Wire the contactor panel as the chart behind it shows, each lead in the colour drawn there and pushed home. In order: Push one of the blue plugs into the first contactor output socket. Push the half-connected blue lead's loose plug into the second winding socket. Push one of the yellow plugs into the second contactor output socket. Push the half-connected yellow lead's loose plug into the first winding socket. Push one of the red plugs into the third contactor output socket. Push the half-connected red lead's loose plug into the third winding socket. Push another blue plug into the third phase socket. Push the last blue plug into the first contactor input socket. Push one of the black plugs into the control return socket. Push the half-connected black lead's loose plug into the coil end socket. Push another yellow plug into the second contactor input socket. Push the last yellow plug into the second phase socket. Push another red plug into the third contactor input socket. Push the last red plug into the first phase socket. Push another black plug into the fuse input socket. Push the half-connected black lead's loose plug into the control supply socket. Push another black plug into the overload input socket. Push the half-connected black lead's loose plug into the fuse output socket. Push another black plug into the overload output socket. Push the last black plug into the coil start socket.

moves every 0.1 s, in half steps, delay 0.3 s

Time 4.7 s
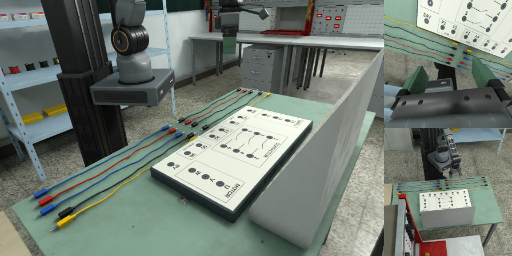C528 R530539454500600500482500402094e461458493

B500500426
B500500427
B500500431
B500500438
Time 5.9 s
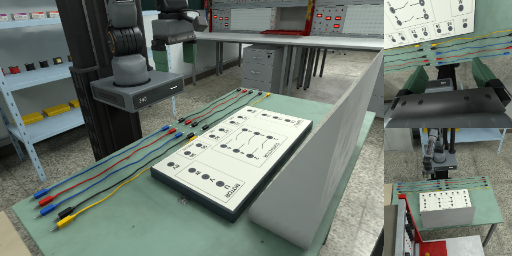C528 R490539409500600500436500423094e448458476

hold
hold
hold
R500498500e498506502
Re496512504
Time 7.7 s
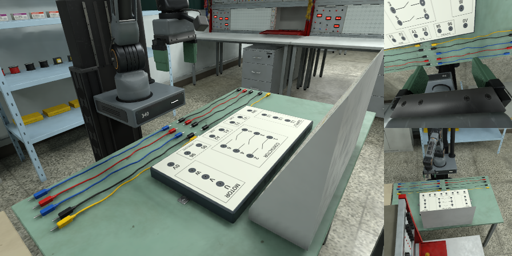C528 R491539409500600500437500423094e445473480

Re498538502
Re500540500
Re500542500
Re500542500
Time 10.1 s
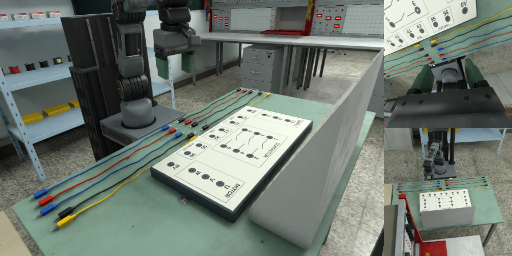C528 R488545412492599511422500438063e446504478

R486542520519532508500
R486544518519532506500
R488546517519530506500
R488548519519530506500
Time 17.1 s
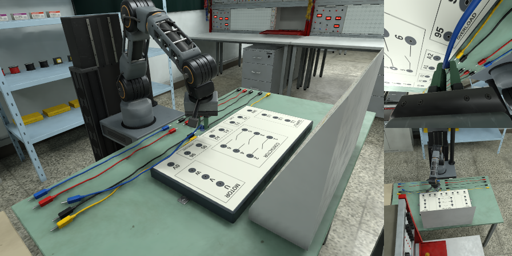C528 R507589420501596527400500503012e457510468

R543498464471476495500
R541498464471474493500
R539498466473474493500
R539500468475476490500
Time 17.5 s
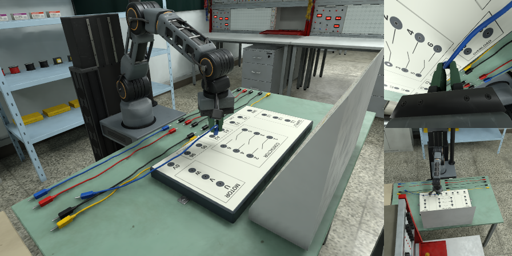C528 R517588412499600506401500483012e462512468

R537500470475476488500
R535500472475476488500
R532500475475476488500
R530502477475476486500
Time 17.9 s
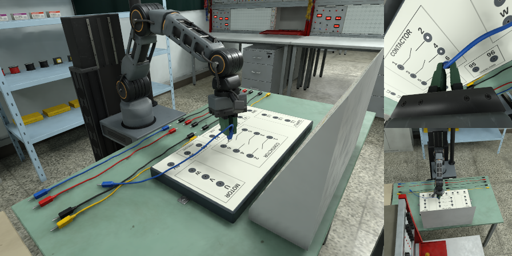C528 R526588404506599486407500464012e464513468

R526502481477476486500
R521504486480478486500
R515506490485482487500
R509506493489486491500
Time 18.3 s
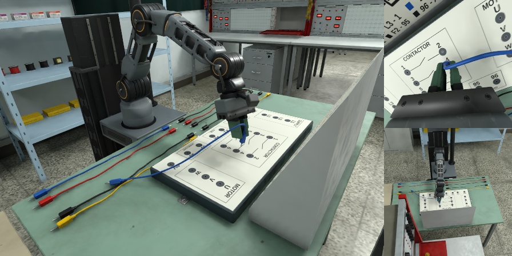C528 R533588398519593470415500447012e465513468

R504504496493492495500
hold
R500500500
hold
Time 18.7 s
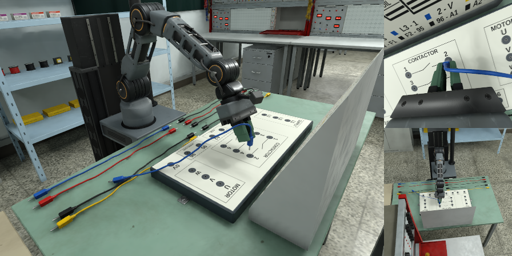C528 R537589396532587462423500436012e464512469

hold
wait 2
R500512500
R500520502500500502500
R502522502
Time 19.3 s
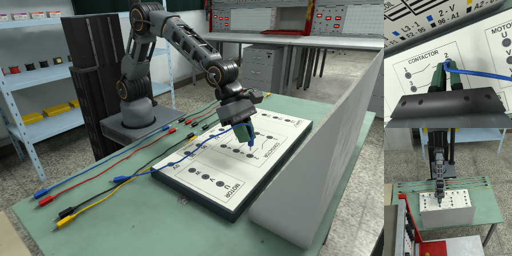C528 R537589396533586462424500435012e464512469

R500518500
R500514500
R500512500
hold
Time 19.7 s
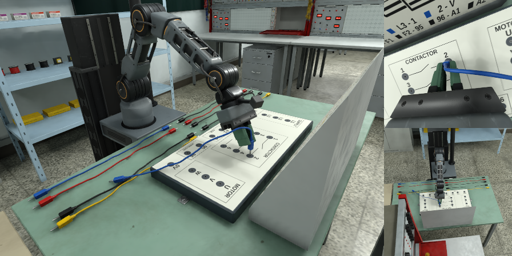C528 R537593396533586462424500435012e465513468

hold
R500504500
hold
R500506500
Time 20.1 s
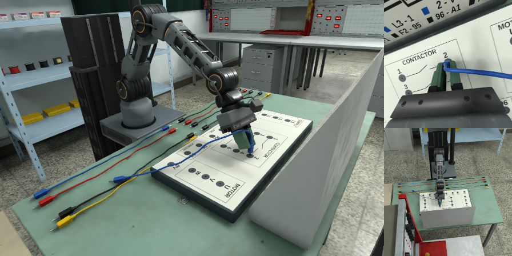C528 R537595396533586461424500435012e466514467

R500518500
R500532500
R500538500
R500542500
R500538500
hold
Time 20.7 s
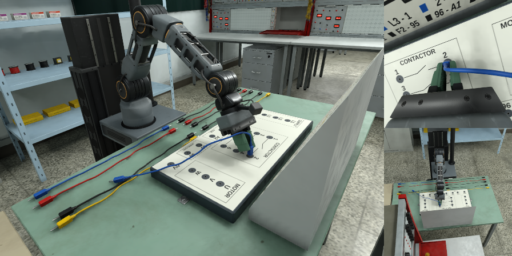C528 R537597396533586461424500435012e466514467

R500522500
R498506500
R498500500
R500496500
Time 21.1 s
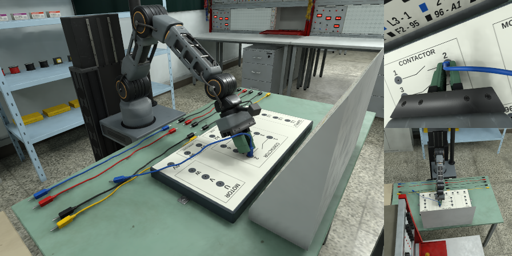C528 R537598396535584459424500435012e466514467

hold
hold
R498496500500500500510
hold
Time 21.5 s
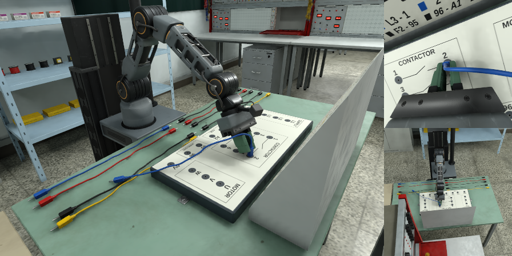C528 R537598396533586462424500435012e466515466

hold
hold
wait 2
R500502502
R497496506
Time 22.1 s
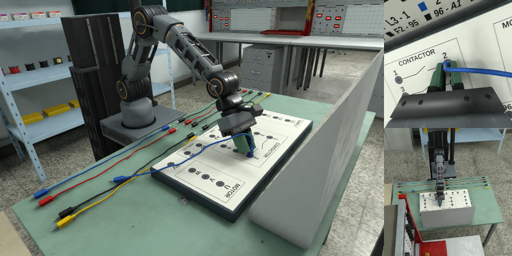C528 R537598396533586462424500435019e466514466

R491488509
R483480516504496504500
R474478521511492509500
R458480520516488515500
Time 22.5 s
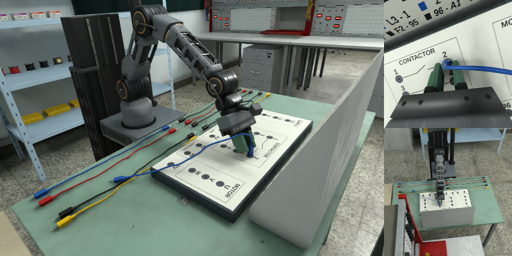C528 R537597396533586462424500435022e466514467

R446486520518484518506
R436490519520482520500
R425490514520480522500
R417492510521480524500
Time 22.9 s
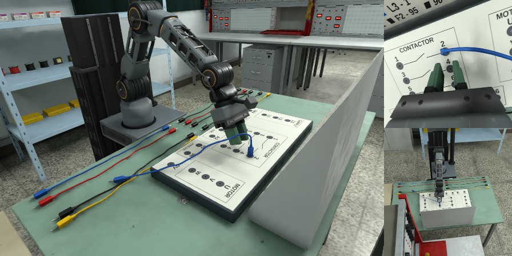C528 R531593400529591469428500431022e462511470

R410494509521480526500
R404498508519478526500
R400498504517478526500
R398498502515480529500
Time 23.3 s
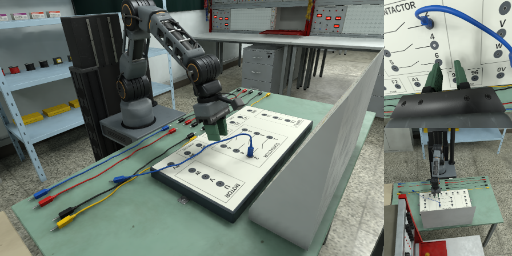C528 R515590403517598487439500421028e456508470

R398500500515480529500
R397502498513478529500
R397502496513478531500
R403502496511478531500
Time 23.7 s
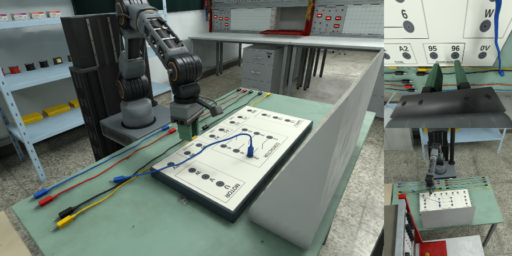C528 R493590405498600501453500412028e451507470

R409502495509478531500
R415502494507480531500
R421502494507480531500
R433502495507480529500
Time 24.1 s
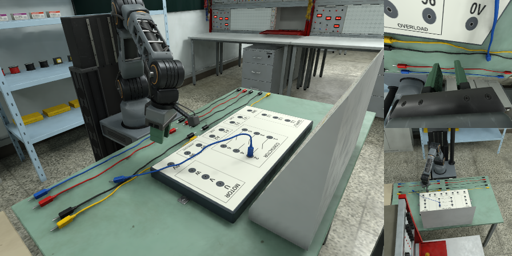C528 R471590404476597509468500405028e448507469

R445504495505482528500
R461504494502484522500
R474504497502488516500
R488502499
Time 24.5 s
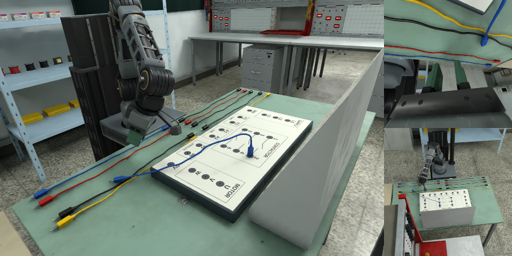C528 R454590403454588509483501402028e446507468

R498500498
R500500498498500502500
hold
R500500500500500500500
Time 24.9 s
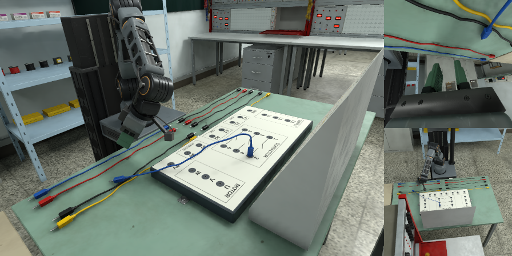C528 R448591402443582506491501400028e447507467

hold
hold
R505504485500500504500
R511510469501500510500
R518516458502500516500
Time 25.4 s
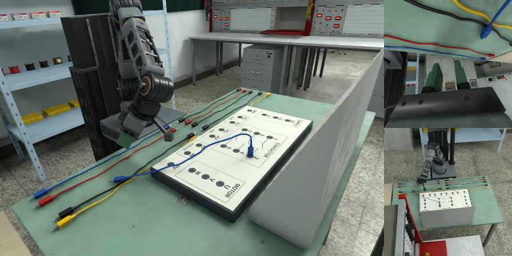C528 R448591402443582505491500400028e447507467

R519516450502500518500
R519518446502500518500
R518520444500498518500
R519518448500498518500
